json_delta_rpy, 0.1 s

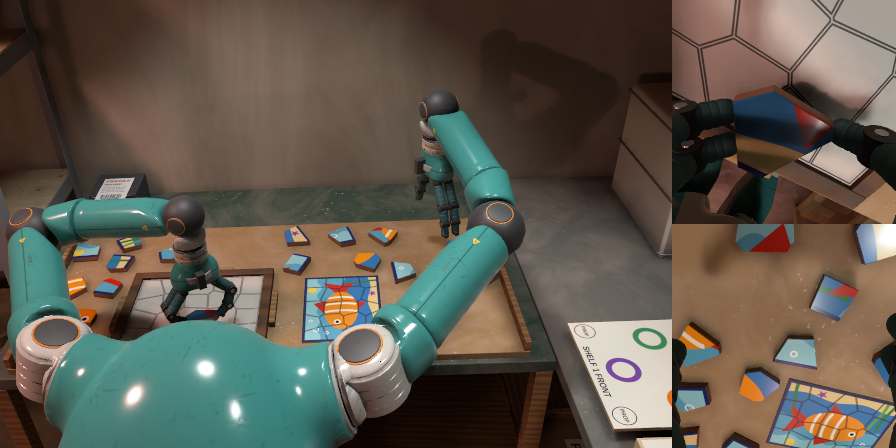R 630 -340 152, 2 0 -100, -91 -41 -2, 126, tips 0 -75 146, 12 74 147, -12 74 147. L 374 102 58, -1 0 -100, 58 -81 0, 54, tips 0 36 137, 12 -35 135, -12 -35 135. Base. Camera -564 -279 900, 83 10 -55, 10 -99 -4

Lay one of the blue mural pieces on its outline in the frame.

{"left": {"grip": 0.31}, "base": {"forward": 1.0, "left": 10.4, "turn_left": 0.1}}
